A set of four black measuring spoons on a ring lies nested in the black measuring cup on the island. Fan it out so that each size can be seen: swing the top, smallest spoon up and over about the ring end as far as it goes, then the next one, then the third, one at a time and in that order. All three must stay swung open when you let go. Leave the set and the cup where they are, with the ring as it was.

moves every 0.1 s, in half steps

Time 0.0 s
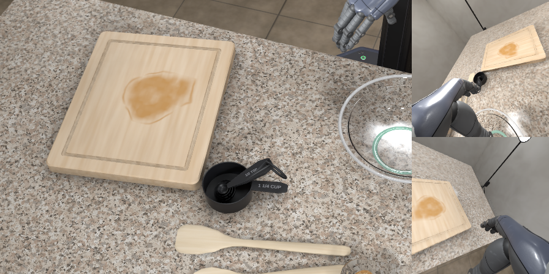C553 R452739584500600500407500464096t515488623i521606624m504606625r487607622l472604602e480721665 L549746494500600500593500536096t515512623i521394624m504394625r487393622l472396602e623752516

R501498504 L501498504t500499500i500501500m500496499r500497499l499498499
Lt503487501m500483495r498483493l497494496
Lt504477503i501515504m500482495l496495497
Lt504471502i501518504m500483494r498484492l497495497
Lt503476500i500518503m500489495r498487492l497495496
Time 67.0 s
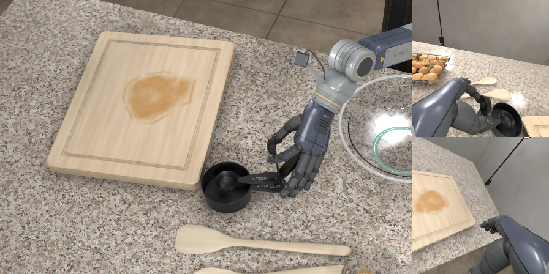C553 R452754584500600500407500464096t515488623i521606624m504606625r487607622l472604602e480736665 L501783448430571502501499600058t520474625i521440626m504361614r484366608l464380589e601774512

L491498505
L493498504
L495498504
hold
L501496504499500498500
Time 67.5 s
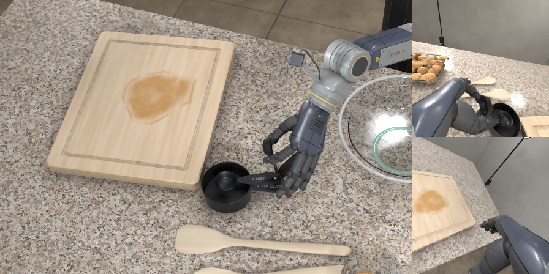C553 R452754584500600500407500464096t515488623i521606624m504606625r487607622l472604602e480736665 L499783449430571501501499600058t520474625i521440626m504361614r484366608l464380589e600774512

hold
hold
L502498501
L502500501e499494498
hold
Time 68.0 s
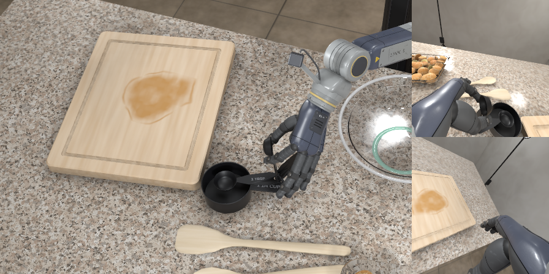C553 R452754584500600500407500464096t515488623i521606624m504606625r487607622l472604602e480736665 L499783448431572501501499600058t520474625i521440626m504361614r484366608l464380589e600773511

L501500502
L501500502
L502500501
hold
L503500503
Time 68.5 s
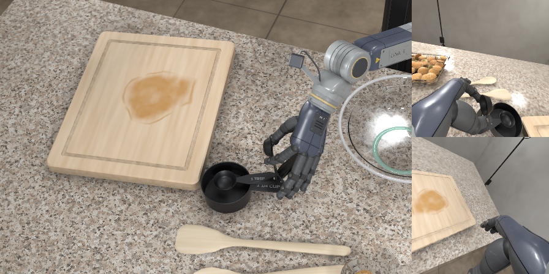C553 R452754584500600500407500464096t515488623i521606624m504606625r487607622l472604602e480736665 L499784448431572501501499600058t520474625i521440626m504361614r484366608l464380589e600773511

Li500499500
L503498503
hold
hold
Li500501500
L505498503
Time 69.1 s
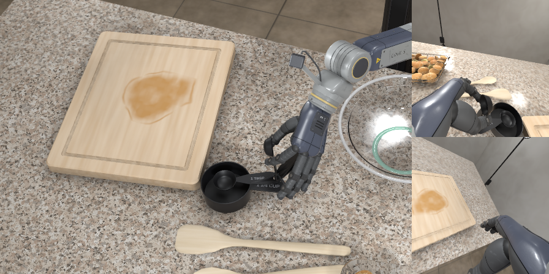C553 R452754584500600500407500464096t515488623i521606624m504606625r487607622l472604602e480736665 L499784448431572501501499600059t520474625i521439626m504361614r484366608l464380589e600773512

L507498502
L507496502i500499500
hold
hold
Li500501500
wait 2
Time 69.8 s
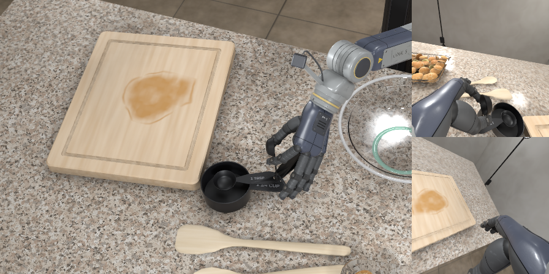C553 R452754584500600500407500464096t515488623i521606624m504606625r487607622l472604602e480736665 L500784448431572501501499600058t520474625i521440626m504361614r484366608l464380589e601774512

L501496504i500499500
L501494504
L501492502
L501492502i500501500
L500494500
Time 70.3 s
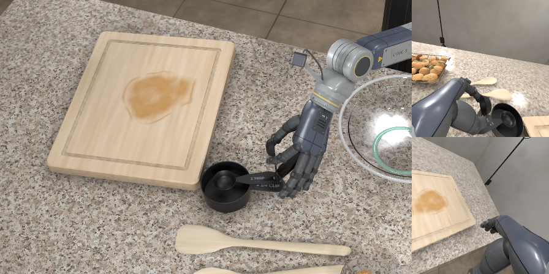C553 R452754584500600500407500464096t515488623i521606624m504606625r487607622l472604602e480736665 L500783448431572501501499600059t520474625i521439626m504361614r484366608l464380589e601773512

L502496499
Li501499500
L502498501t501501499
L501498502
Lt500500499
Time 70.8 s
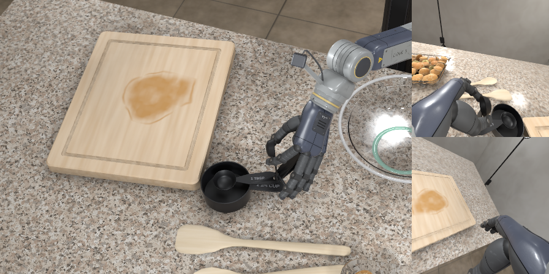C553 R452754584500600500407500464096t515488623i521606624m504606625r487607622l472604602e480736665 L500783447431572501501499600060t520475625i522438626m504361614r484366608l464380589e601773511

Lt500499500i500501500
hold
Lt500499500
Lt500498500i499500500
L502496501
Lt501497500i499499500
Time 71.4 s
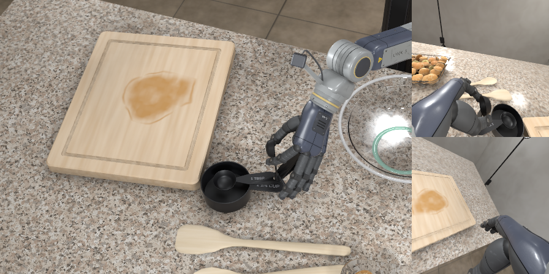C553 R452754584500600500407500464096t515488623i521606624m504606625r487607622l472604602e480736665 L500782447431572501501499600058t520473625i521438626m504361614r484366608l464380589e601773511

L501494502i500499500
hold
Lt501500501i501501500
Lt501501500i501502499
Lt500503500
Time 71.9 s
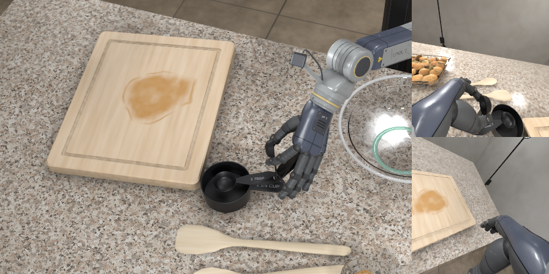C553 R452754584500600500407500464096t515488623i521606624m504606625r487607622l472604602e480736665 L500782447431572501501499600059t521473625i521438626m504361614r484366608l464380589e600773511

Lt500504500
Lt500503500i500501500
Lt499499500
hold
Lt499497500
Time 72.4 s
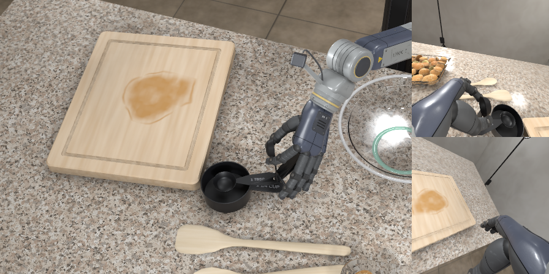C553 R452754584500600500407500464096t515488623i521606624m504606625r487607622l472604602e480736665 L500782447431572501501499600060t521475625i522439626m504361614r484366608l464380589e600773511

Lt500496499
L501496502t500496499
hold
L503494503t501497499
hold
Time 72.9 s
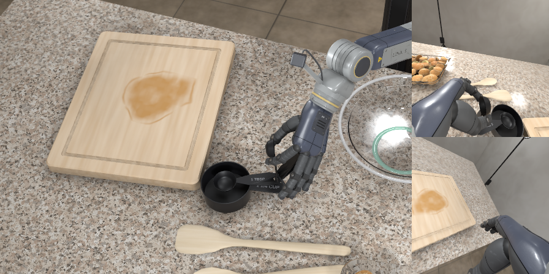C553 R452754584500600500407500464096t515488623i521606624m504606625r487607622l472604602e480736665 L500782447431572501501499600058t520473624i522438626m504361614r484366608l464380589e600772511

Lt501499500
hold
hold
hold
L501496502498502501500
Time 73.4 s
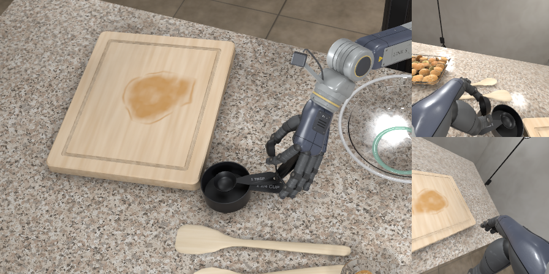C553 R452754584500600500407500464096t515488623i521606624m504606625r487607622l472604602e480736665 L500782447431572501501499600059t521473625i522438626m504361614r484366608l464380589e600772511

L501496502498504501500
L501496502500506500500
L501496504501506502500
L501496504500506500500
L501496502500508500500
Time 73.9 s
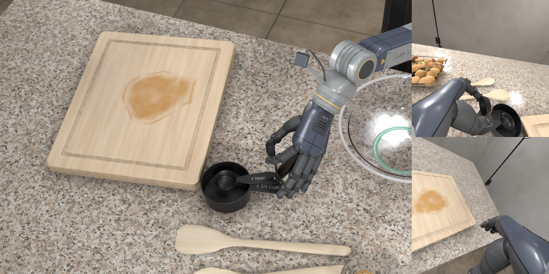C553 R452754584500600500407500464096t515488623i521606624m504606625r487607622l472604602e480736665 L500781447431572505506499600059t521473625i522438626m504361614r484366608l464380589e601772511

L501496502500508500500
hold
L501496504500504500500
hold
hold
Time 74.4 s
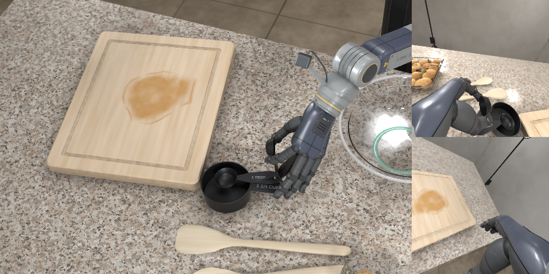C553 R452754584500600500407500464096t515488623i521606624m504606625r487607622l472604602e480736665 L500781447431572508511499599059t521473625i522438626m504361614r484366608l464380589e600772511

hold
L501498502
L501498502498502501500
L501500502499504502500
L502500501501506502500
L502500501500506500500
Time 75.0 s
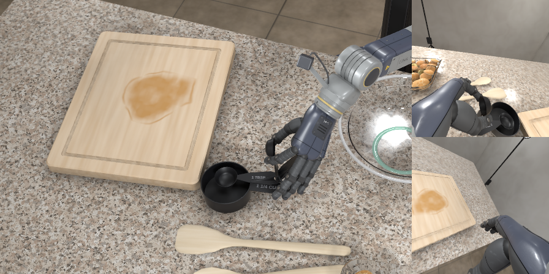C553 R452754584500600500407500464096t515488623i521606624m504606625r487607622l472604602e480736665 L500781447431571510514499599059t521473625i522438626m504361614r484366608l464380589e600773511

L501500502500508500500
L501500502500508500500
L501498502500508500500
L501498502500508500500
L501498502500506500500
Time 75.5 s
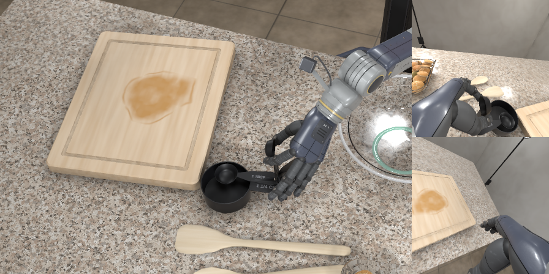C553 R452754584500600500407500464096t515488623i521606624m504606625r487607622l472604602e480736665 L500782447432571516522499598059t521473625i522438626m504361614r484366608l464380589e599773511

L501498502500506500500
hold
hold
L499498504
L497498505
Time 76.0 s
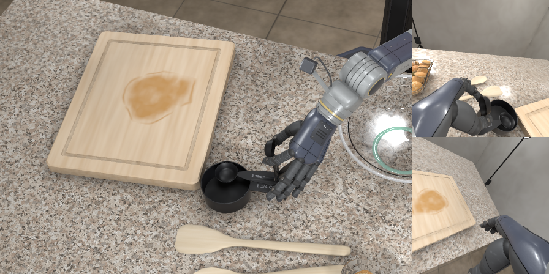C553 R452754584500600500407500464096t515488623i521606624m504606625r487607622l472604602e480736665 L499782447432571517524499597059t521473625i522438626m504361614r484366608l464380589e599772511

L497498505
L497498503
L497498503e497492497
L497498503
L497496505
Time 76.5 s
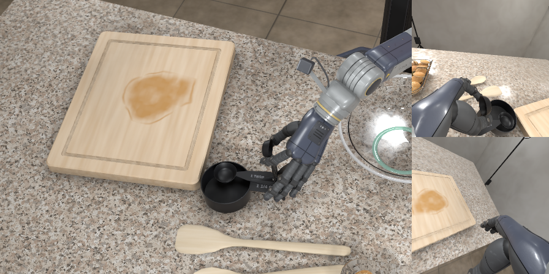C553 R452754584500600500407500464096t515488623i521606624m504606625r487607622l472604602e480736665 L498782447432571517524499597059t521473625i522438626m504361614r484366608l464380589e599772511

L497496505
hold
hold
hold
L501498502
L499498502
